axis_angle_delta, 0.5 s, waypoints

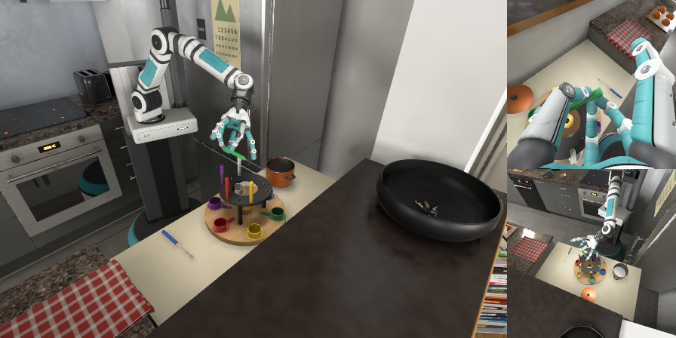R 728 157 345, 57 -53 -63, -82 -32 -47, 9, tips 0 -12 146, 90 -29 145, 7 11 145, -7 10 146, -89 -29 145. Base. Camera 1500 -165 809, -73 40 -55, 47 88 0

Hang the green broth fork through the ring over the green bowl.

position: 3.2 9.6 0.9; rotation: -0.89 -0.09 0.45 39.3; gripper: 0.0; thumb: 0.0 2.3 -1.7; index: 0.0 0.0 0.0; middle: -0.4 -1.8 -1.0; ring: 0.5 -2.0 -1.2; little: -0.1 0.0 0.0
base: 0.0 0.0 0.0
